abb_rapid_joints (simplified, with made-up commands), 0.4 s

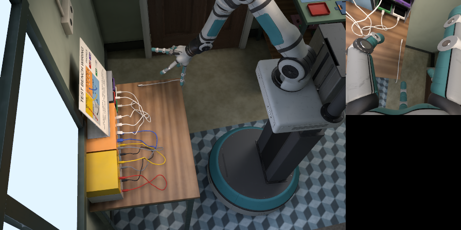R joints 41 42 122 -43 -30 132, 538 -301 985, 66 -12 -74, -49 -82 -30, 134, tips 0 -75 147, 113 -36 129, 44 60 147, -44 61 147, -113 -36 129. Torso joints 848. Base. Camera 626 781 2360, -5 -49 -87, -99 11 0
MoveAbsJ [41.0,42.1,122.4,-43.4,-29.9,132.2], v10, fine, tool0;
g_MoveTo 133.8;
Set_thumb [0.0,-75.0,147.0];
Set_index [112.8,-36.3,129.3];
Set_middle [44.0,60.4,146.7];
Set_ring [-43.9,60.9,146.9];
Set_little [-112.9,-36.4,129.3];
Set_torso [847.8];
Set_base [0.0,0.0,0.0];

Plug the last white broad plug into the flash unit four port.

MoveAbsJ [35.1,42.1,119.6,-13.5,-14.6,92.9], v300, fine, tool0;
g_MoveTo 106.5;
Set_thumb [0.0,-65.3,147.0];
Set_index [113.1,-36.3,129.3];
Set_middle [33.2,45.8,146.7];
Set_ring [-34.2,46.4,146.9];
Set_little [-112.8,-36.3,129.4];
Set_base [0.1,0.0,0.0];
